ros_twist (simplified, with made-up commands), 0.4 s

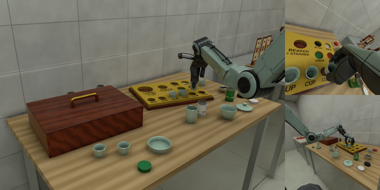R 667 -303 94, 0 -2 -100, 54 -84 2, 36, tips 20 26 149, 31 81 150, 8 82 149, -14 52 67. Base. Camera -39 771 555, 66 -64 -40, -69 -72 3

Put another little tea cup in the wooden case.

twist: {linear: {x: 0.012, y: -0.009, z: -0.040}, angular: {x: 0.01, y: 0.01, z: 0.02}}
gripper: {position: 0.021}
thumb: {thumb_x: 0.000, thumb_y: 0.000, thumb_z: 0.000}
index: {index_x: 0.000, index_y: 0.000, index_z: 0.000}
middle: {middle_x: 0.000, middle_y: 0.000, middle_z: 0.000}
ring: {ring_x: 0.000, ring_y: 0.000, ring_z: 0.000}
cmd_vel: {linear: {x: 0.000, y: 0.000}, angular: {z: 0.000}}
